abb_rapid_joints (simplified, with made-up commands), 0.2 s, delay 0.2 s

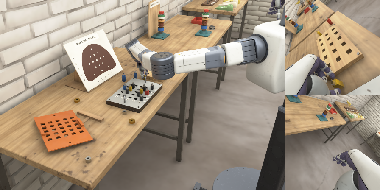R joints 118 74 -73 128 -94 113 -106, 398 -341 328, 0 0 -100, 88 -48 0, 96, tips 15 -12 123, 21 106 124, 4 106 125, -13 107 122, -28 104 102. L joints 65 74 -69 82 112 -61 -53, 546 434 41, 0 1 -100, -61 79 1, 13, tips 15 -27 125, 15 -67 125, 6 -43 74, -10 -40 66, -21 -39 60. Torso joints 656. Base. Camera -732 1107 726, 77 -40 -49, -46 -89 0
T_ROB_R: MoveAbsJ [118.2,74.5,-73.1,128.3,-94.4,113.3,-105.5], v10, fine, tool0;
T_ROB_R: g_MoveTo 96.0;
T_ROB_R: Set_thumb [14.9,-12.0,123.1];
T_ROB_R: Set_index [21.1,105.6,124.2];
T_ROB_R: Set_middle [4.0,106.3,125.3];
T_ROB_R: Set_ring [-12.5,106.7,121.6];
T_ROB_R: Set_little [-28.1,104.4,102.2];
T_ROB_L: MoveAbsJ [64.8,73.6,-69.3,82.1,112.1,-60.9,-53.4], v10, fine, tool0;
T_ROB_L: g_MoveTo 13.0;
T_ROB_L: Set_thumb [14.6,-27.1,124.6];
T_ROB_L: Set_index [15.0,-66.9,125.3];
T_ROB_L: Set_middle [6.3,-43.1,74.1];
T_ROB_L: Set_ring [-9.6,-40.0,65.9];
T_ROB_L: Set_little [-21.0,-38.8,59.5];
Set_torso [656.0];
Set_base [0.0,0.0,0.0];

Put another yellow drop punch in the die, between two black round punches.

T_ROB_R: MoveAbsJ [118.2,74.5,-73.1,128.4,-94.4,113.3,-105.5], v10, fine, tool0;
T_ROB_L: g_MoveTo 0.4;
T_ROB_L: Set_thumb [15.2,-36.5,124.6];
T_ROB_L: Set_index [15.6,-58.2,125.4];
T_ROB_L: Set_middle [6.2,-43.4,73.8];
T_ROB_L: Set_ring [-9.6,-40.1,65.9];
T_ROB_L: Set_little [-20.7,-38.7,59.6];
Set_base [0.1,0.1,0.0];
